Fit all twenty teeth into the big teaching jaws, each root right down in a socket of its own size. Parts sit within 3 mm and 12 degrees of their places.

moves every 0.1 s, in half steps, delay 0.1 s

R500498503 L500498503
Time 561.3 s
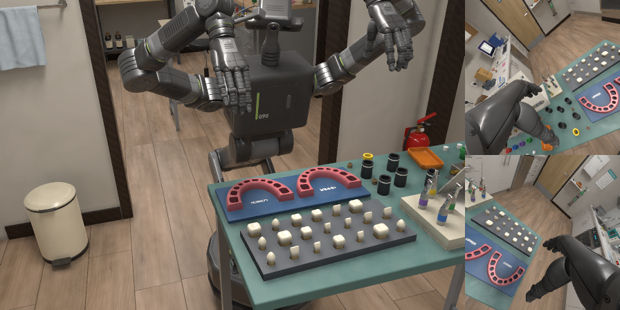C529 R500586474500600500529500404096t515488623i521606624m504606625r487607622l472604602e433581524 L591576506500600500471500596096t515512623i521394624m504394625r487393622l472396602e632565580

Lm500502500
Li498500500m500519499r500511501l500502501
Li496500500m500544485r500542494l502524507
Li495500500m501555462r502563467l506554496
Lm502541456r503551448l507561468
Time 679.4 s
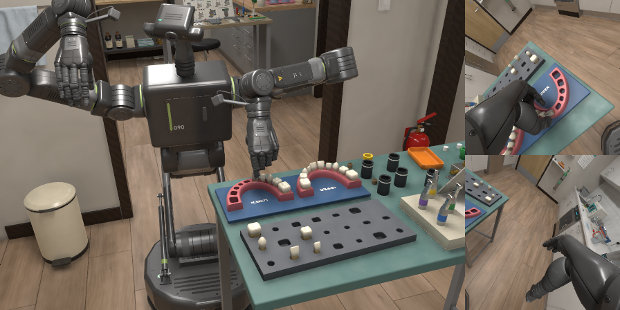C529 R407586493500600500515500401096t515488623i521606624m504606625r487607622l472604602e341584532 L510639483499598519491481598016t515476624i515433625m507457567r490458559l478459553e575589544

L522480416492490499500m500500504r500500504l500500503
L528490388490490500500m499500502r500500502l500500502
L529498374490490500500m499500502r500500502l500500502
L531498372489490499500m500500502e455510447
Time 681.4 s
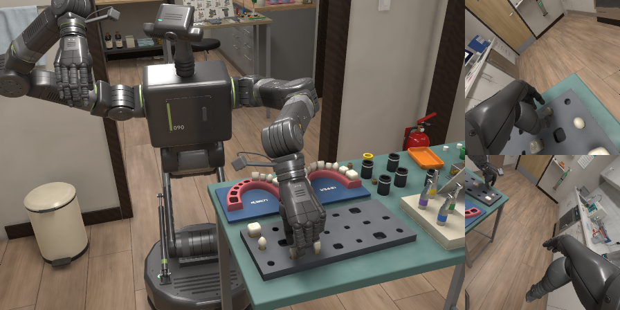C529 R407586493500600500515500401096t515488623i521606624m504606625r487607622l472604602e341584533 L527646414500600500471500596015t515474624i515432625m507456574r490460566l479460559e542602513

L503504503t500497500i500504500
Lt500497500
Lt500497500i500504500
Lt500497500i500504500
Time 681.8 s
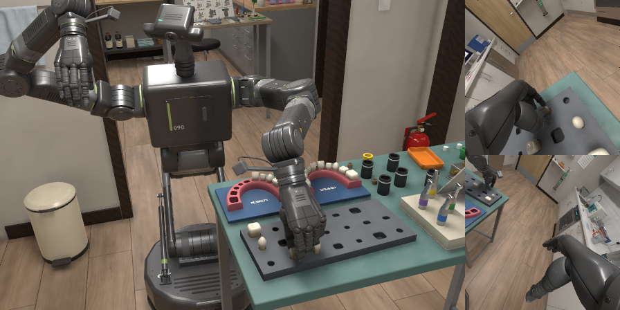C529 R407586493500600500515500401096t515488623i521606624m504606625r487607622l472604602e341584533 L527648414500600500470500596009t515470624i515436625m507456574r490460566l479460559e543602513

Lt500497500i500504500
Lt500497500i500504500
Lt500497500i500504500
L500496503t500497500i501504500
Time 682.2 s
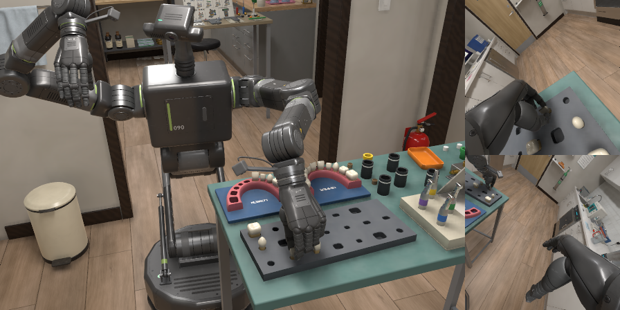C529 R407586493500600500515500401096t515488623i521606624m504606625r487607622l472604602e341584533 L527648414500600500470500596004t515467624i516440625m507456574r490460566l479460559e543603513

L501482502t500498499i500503499
L501464504500498500500t501494498i501506498m500500498r500500498l500500499
L500448510t501489496i502510496m500500497r500500497l501500497
L495442519500498500500m500500497
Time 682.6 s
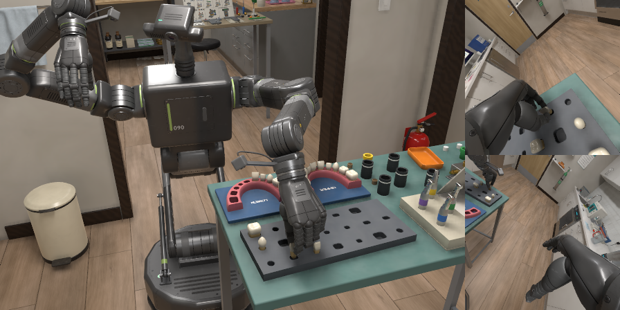C529 R407586493500600500515500401096t515488623i521606624m504606625r487607622l472604602e341584533 L527643414500600500470500595003t515467624i516442625m507456573r490460565l478460559e542601513

L489448540500496500500t501489497m500500497r500500497
L483456565500494500500i501510497m500500497r500500497l500500498
L476468594500492500500m500500497l500500498e557450549
L468476616501492502500m500500497r500500497l500500498
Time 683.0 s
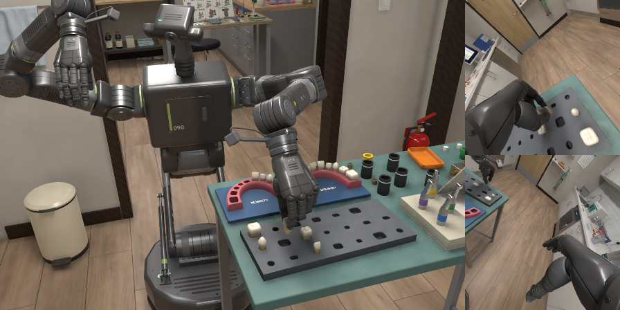C529 R407586493500600500515500401096t515488623i521606624m504606625r487607622l472604602e341584533 L524634423500600499467501594002t515466624i516442625m507456569r490460561l479460555e547594518

L461486627501492502500m500500497l500499498
L461494627501492502500m500500497r500499497l500499498e546468550
L461498627503492500500e535470546
L461500627503492500500m500500497l500499498e528474541
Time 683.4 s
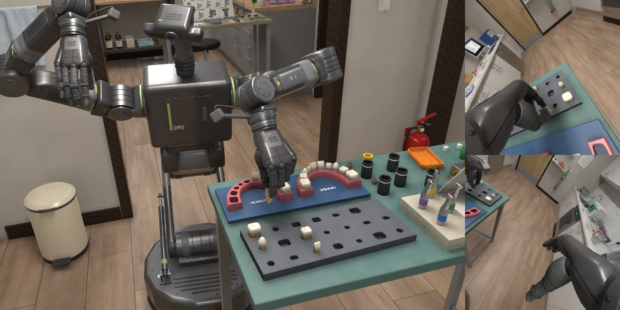C529 R407586493500600500515500401096t515488623i521606624m504606625r487607622l472604602e341584533 L516631449500600499461501592002t515466624i516442625m507456566r491459558l479459553e559586530

L461500627503492500500r499499499e522476536
L464498624503492500500e514474533
L469502608503494500500e507480525
L475506584503494500500m500499499r500499499e501486514
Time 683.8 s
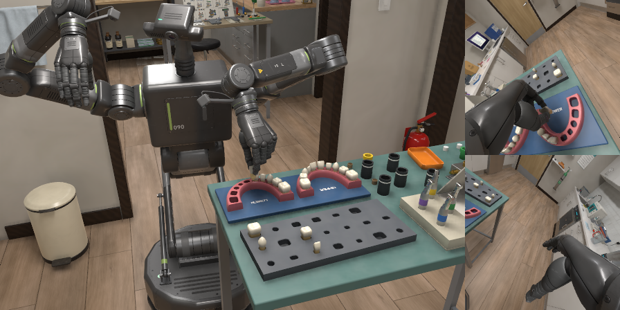C529 R407586493500600500515500401096t515488623i521606624m504606625r487607622l472604602e341584533 L508631474500600499456501590002t515466624i516442625m507456563r490459557l478459551e564580538

L484504554e498490507
L491502528
L496500514
L499500506
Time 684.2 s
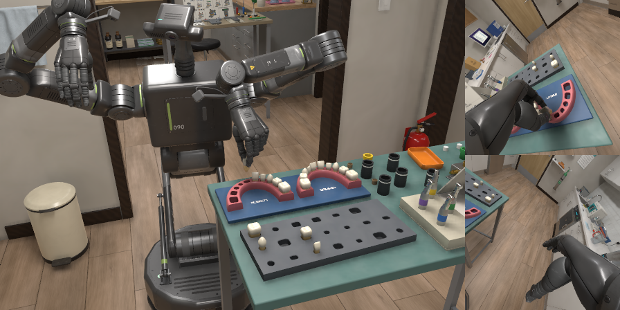C529 R407586493500600500515500401096t515488623i521606624m504606625r487607622l472604602e341584533 L505633484500600500454500589002t515466624i516442625m507455563r490458556l478459551e565578541

hold
hold
L501520502500496500500
L501542502
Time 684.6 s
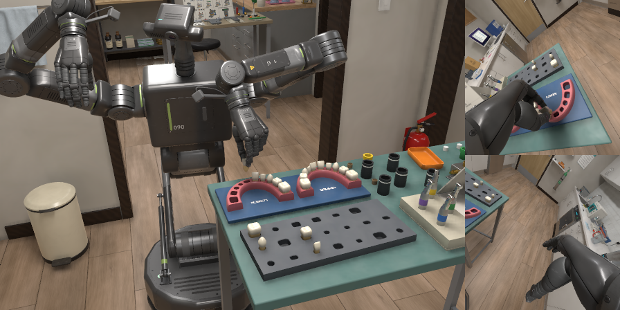C529 R407586493500600500515500401096t515488623i521606624m504606625r487607622l472604602e341584533 L505633484500600500454500589002t515466624i516442625m507455563r490458556l478459551e565578541

L501546502500496500500
L501534502
L500526503
L500520503
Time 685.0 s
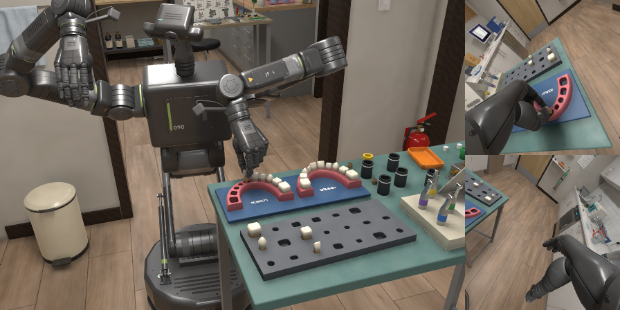C529 R407586493500600500515500401096t515488623i521606624m504606625r487607622l472604602e341584533 L505642484500600500451500587002t515466624i516442625m507455563r490458556l478459551e564581538

L501516502
L503514503
hold
hold
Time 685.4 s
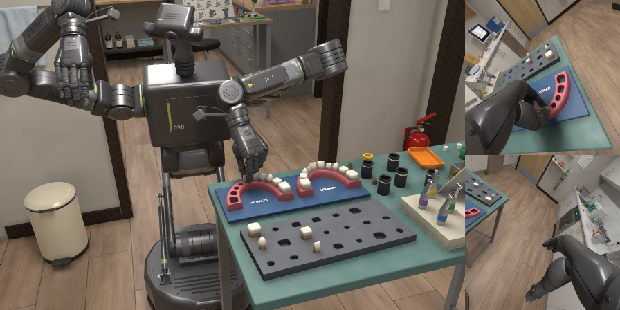C529 R407586493500600500515500401096t515488623i521606624m504606625r487607622l472604602e341584533 L505645484500600500452500587002t515466624i516442625m507455563r490458556l478459551e565583536

hold
hold
L501500502500502500500t501495499i501505498
Lt500501500i500501500
L501498502500502500500i500499500
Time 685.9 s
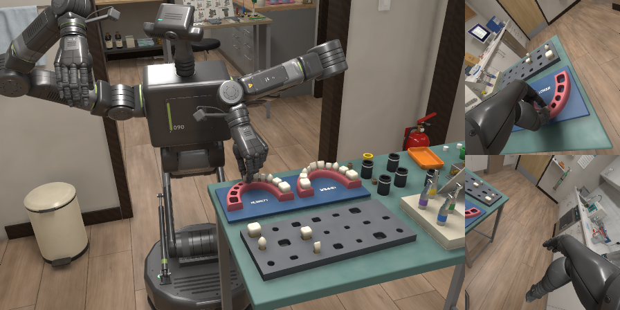C529 R407586493500600500515500401096t515488623i521606624m504606625r487607622l472604602e341584533 L505645484500600500452500588002t515466624i516442625m507455563r490458556l478459551e565583536

L501496502t500501500i500498500
L501490502t500502500i500498500e499492506
L501482502t500503500i499497500e499488508
L501468502t500508500i499491500m500501504r500500503l500500502e500486510
